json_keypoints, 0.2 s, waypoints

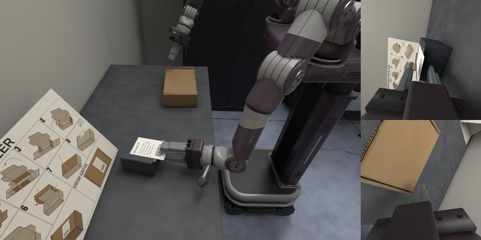R 554 -166 148, 40 44 -81, 56 58 59, 0. L 547 375 75, 97 -20 -10, -10 2 -100, 36. Base. Camera 488 825 604, 2 -75 -66, -100 -2 0
{"right": {"points": [506.6, -219.0, 245.0, 548.5, -171.8, 142.4, 559.7, -160.2, 154.2]}, "left": {"points": [429.8, 399.8, 86.3, 544.1, 375.7, 46.9, 549.4, 374.7, 102.5]}, "base": [0.0, 0.0, 0.000]}

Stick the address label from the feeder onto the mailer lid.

{"right": {"points": [506.7, -219.1, 244.9, 548.5, -171.9, 142.3, 559.7, -160.3, 154.2]}, "left": {"points": [429.7, 399.7, 86.2, 545.8, 375.3, 65.4, 547.6, 374.9, 85.3]}}
